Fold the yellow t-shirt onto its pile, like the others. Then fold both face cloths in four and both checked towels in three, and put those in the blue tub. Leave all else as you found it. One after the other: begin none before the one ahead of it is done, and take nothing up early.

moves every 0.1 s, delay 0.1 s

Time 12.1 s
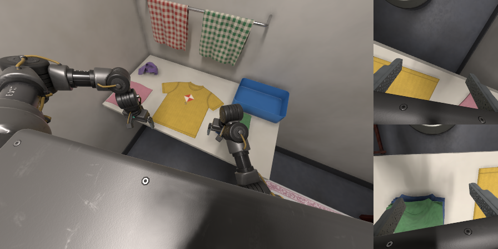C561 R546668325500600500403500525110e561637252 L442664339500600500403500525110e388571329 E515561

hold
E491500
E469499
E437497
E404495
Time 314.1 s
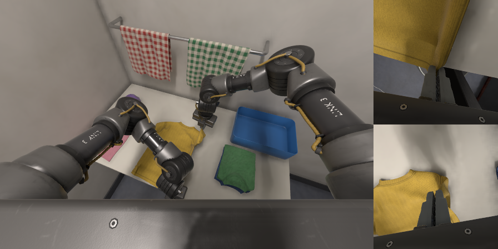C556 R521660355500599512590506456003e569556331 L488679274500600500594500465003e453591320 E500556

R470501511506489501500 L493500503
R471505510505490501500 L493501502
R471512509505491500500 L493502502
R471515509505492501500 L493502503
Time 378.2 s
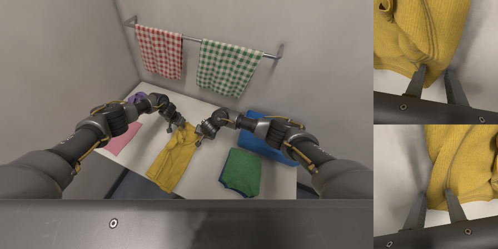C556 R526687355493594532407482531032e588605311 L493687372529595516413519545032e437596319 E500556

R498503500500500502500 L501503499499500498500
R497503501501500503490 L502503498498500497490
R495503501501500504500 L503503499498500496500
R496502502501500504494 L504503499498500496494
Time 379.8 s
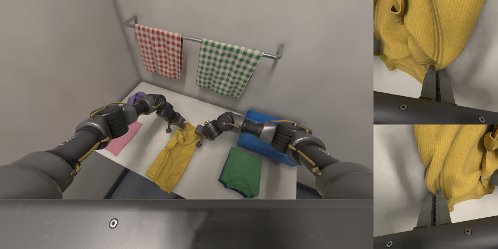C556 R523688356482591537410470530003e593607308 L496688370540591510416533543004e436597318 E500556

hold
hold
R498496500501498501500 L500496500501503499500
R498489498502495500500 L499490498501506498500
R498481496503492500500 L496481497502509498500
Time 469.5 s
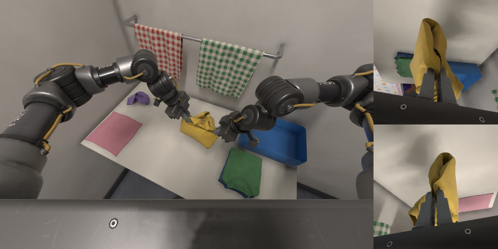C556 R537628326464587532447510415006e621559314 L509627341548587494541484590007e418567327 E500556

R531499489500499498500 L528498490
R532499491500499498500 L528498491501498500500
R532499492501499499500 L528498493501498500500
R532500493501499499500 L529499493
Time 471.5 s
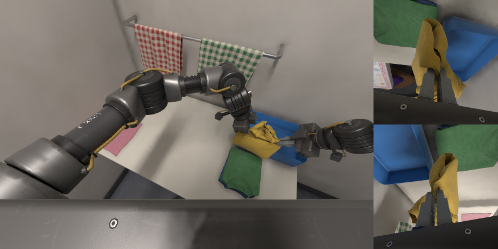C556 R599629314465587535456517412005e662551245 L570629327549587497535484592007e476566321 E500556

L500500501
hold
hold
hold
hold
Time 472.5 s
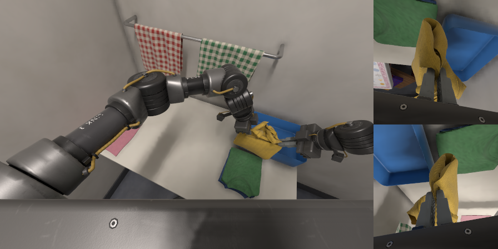C556 R599631314465587534458518411005e662552246 L571631327549587497536483592007e477567320 E500556

R497521500501496499500 L496521498502505501500
R497521498502494498500 L496521496502506501500
R497519495502493497500 L495520494503508500500
R496515490503490496500 L494516491505511500500
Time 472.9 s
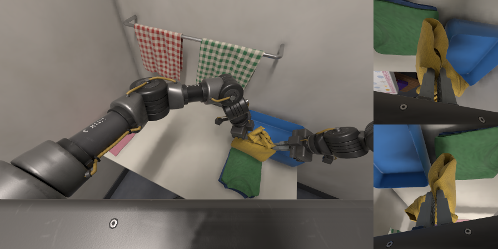C556 R598640313464587533466521408005e662555248 L570640325549587495544480587007e476572319 E500556

R495512487504486495500 L492512488506514500500
R494511484504485495500 L492510486506516500500
R494510484504485495500 L491510485507516500500
R494510485504485495500 L491510485507515500500
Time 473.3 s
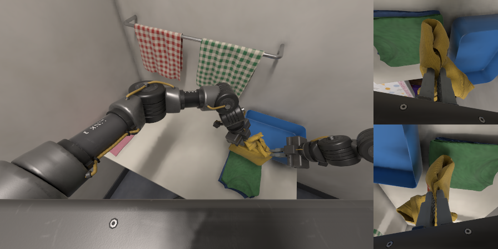C556 R595645307463588531487528405005e662556248 L567645319548587492562473574007e474574320 E500556

R494510485504484496500 L491510486506515500500
R495510485505484496500 L492509486506516500500
R495510485505484495500 L491509487507516500500
R496510485504485495500 L492509488507516499500
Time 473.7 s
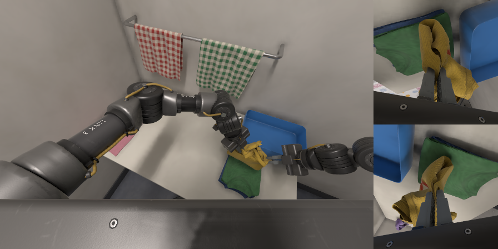C556 R592649301461588528511535407005e662557247 L564649313547588490576466555007e471576320 E500556

R496510486504485495500 L492510488506516499500
R496510487505484495500 L492511489506516500500
R496511488505484496500 L492511490506516500500
R497512488504485496500 L493511490506516500500
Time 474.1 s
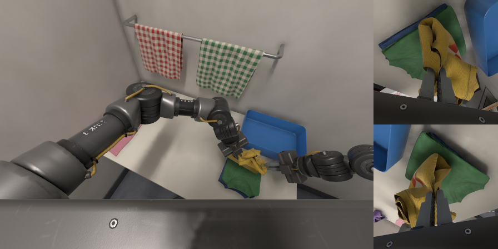C556 R589653295460588525534540415006e662558248 L562653308546588486586461533007e471577320 E500556

R498513488504485495500 L493512491507516500500
R499513490505484495500 L493513492507516499500
R499514490505484495500 L493513492506516499500
R499514491505484495500 L493514493506516500500
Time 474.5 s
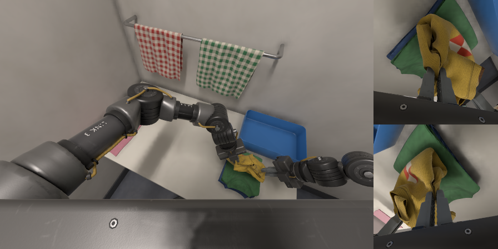C556 R588659291459588522555544428006e661561249 L560659303544588484590457508007e471578320 E500556

R499515491504485495500 L493514494507515500500
R500516492505485495500e498506508 L494515495507515499500
R501517493505485495500 L494516496507515499500
R502516494505486495500 L494516498507515500500
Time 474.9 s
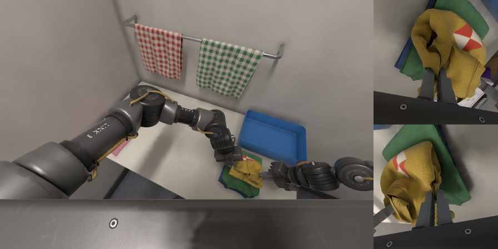C556 R587665288459589520571545446006e660564252 L558665300543589482588455485007e472579319 E500556

R502515493504487496500 L494515499507513500500
R502512495503490496500 L495512500505510500500
R502509497502493497500 L496509501504507500500
R503506497501496497500 L496505502503504501500
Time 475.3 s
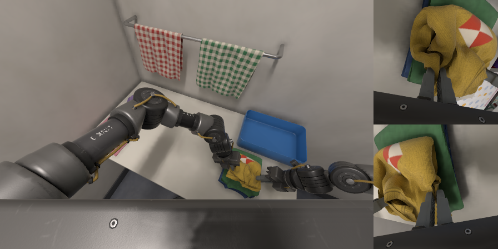C556 R586670287459589519579545460006e659567254 L557670299542589482583455469007e473581318 E500556

R503503498500498498500
hold
hold
R504497500499502499500 L498497503500498502500
R504492501498505499500 L498492504499495502500
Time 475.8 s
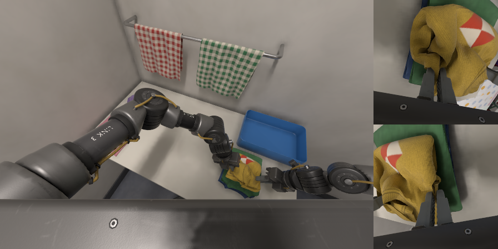C556 R586670287459589519580545461006e659567254 L557670299541589482583455468007e473580318 E500556

R505487502496508500500 L499487506498492502500
R505484503495511501500 L500483508496489503500
R505481505495513501500 L501480509495487504500
R505480506495514501500 L501479509495486504500
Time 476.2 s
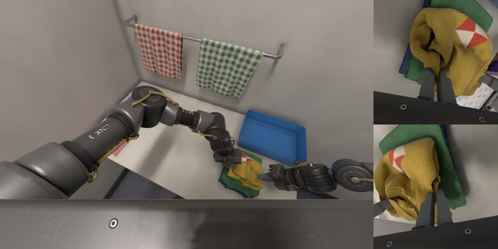C556 R587664288460589520573545448006e661563251 L558664301542589482588455482007e472578319 E500556

R506479507494515502500 L502479510495485503500
R506480507494515502500 L502480510495484503500
R506481509495516502500 L502480511495484502500
R506482509496516503500 L503481512495484502500
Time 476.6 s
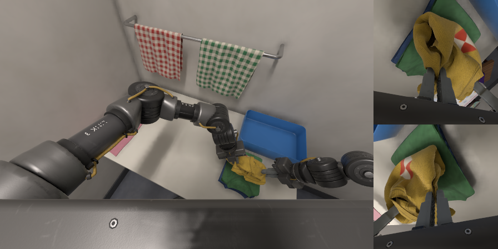C556 R588655292461589522558543430006e661558248 L560655304543589484590457506007e471575321 E500556

R507483510496516503500 L503483512495484502500
R507483510496516503500 L504483512495484502500
R507484511496516503500 L503483512496484501500
R507485512496516503500 L504483513496484501500
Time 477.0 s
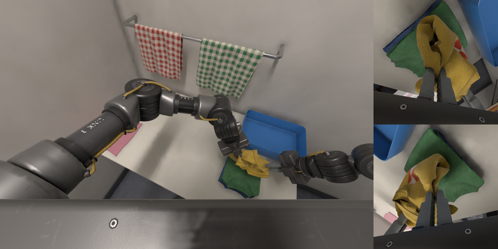C556 R590647296461588526538541417005e662555245 L562648309545588487587460529007e470573322 E500556

R506486512495516503500 L504485514495484501500
R507486512495516503500 L505486514495484501500
R508488512496516504490 L504488514495484501500
R508490513497516504500 L505489513494484501500
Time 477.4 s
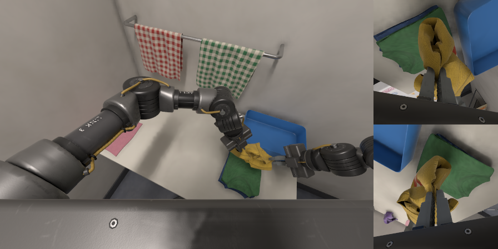C556 R593641301463588530515537409005e662553244 L564641314548588491577463551006e471572322 E500556

R507490513497516504500 L505490514494484501500
R507490514496517504500 L505490515495484500500
R508491514496517504500 L505490515495483500500
R508492515496516504500 L505491515494484500500
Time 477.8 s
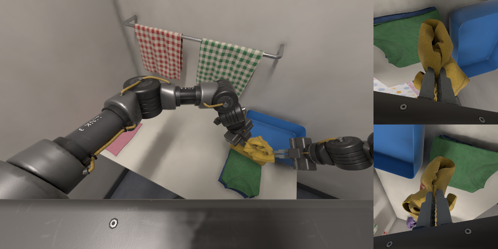C556 R595637307464587534491533406005e662552244 L567637320549587495563468571006e472571322 E500556

R508492515497516505500 L506492516494484500500
R508493515497516505500 L506493516495484500500
R508494514497515504500 L506494515495485500500
R507495513497513503500 L505495514496487500500
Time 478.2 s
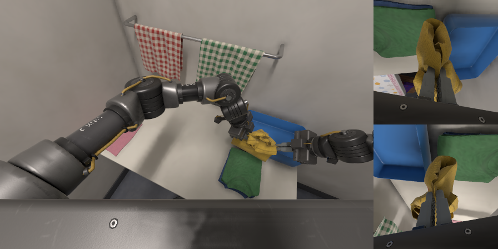C556 R598634313466586538468527409005e662552245 L569634326551586499545475586006e474571321 E500556

R505497510498510503500 L504496511497489500500
R503498507498508502500 L502497508498492500500
R502499504 L501499504499496500500
hold
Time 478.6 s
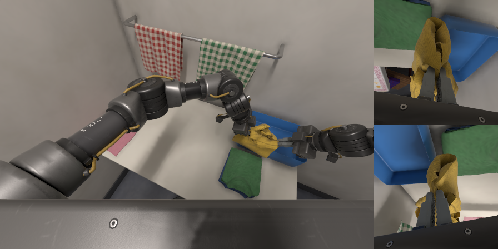C556 R600633317468586539455523414005e662553246 L571633330551586502533479592006e475571320 E500556

L499499501500499500500
hold
L499500500
hold
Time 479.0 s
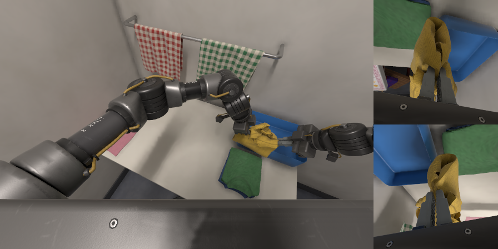C556 R600633317468586539455523414005e662553246 L571633330551586502532479592006e475571320 E500556

hold
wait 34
R500505499 L499505500
R500512499500500500500 L499512500500501501500
R499519499500499500500 L500519499500502501500
